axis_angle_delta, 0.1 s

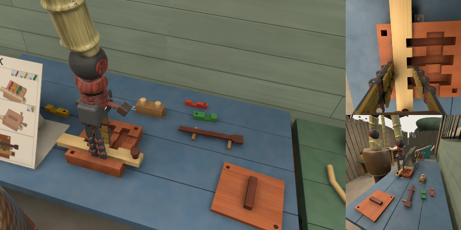R 455 64 861, 0 0 -100, 92 40 0, 38. Camera 160 -389 1450, 61 44 -66, 63 -77 7

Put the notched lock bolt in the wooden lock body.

position: 0.1 0.1 0.0; rotation: 0.00 -1.00 0.00 0.4; gripper: 5.1
